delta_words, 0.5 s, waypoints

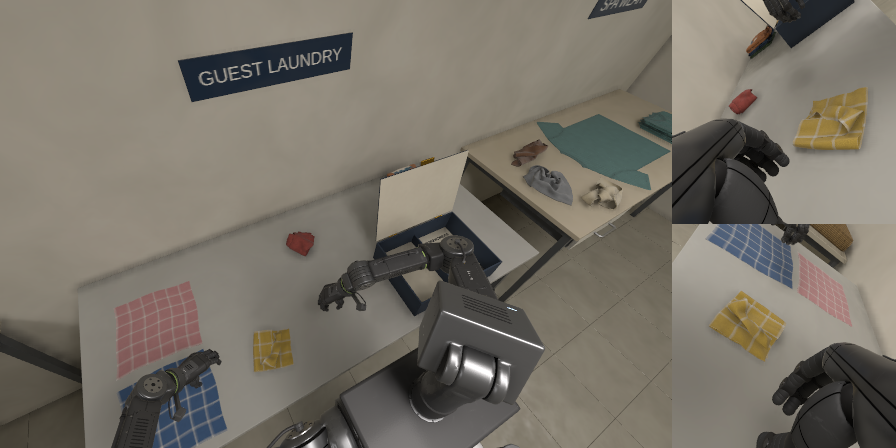R 34 953 430, 11 99 0, -99 11 -4, 24, tips 13 21 105, 17 58 105, 4 57 106, -11 58 102, -23 59 91. L -327 983 234, 6 99 9, -55 11 -83, 58, tips 13 -4 104, 18 -74 105, 3 -75 106, -10 -74 102, -23 -76 91. Base. Camera 1116, 4 77 64, 100 -5 0

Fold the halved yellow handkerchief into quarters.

R right 0 open 1t500499500m500500500r500500499l500500500 L right 49 down 25 away 21 tipnear 3 ccw 16 tipleft 1 close 12t500491500i500506500m500506499r500507500l500507501 B500500500
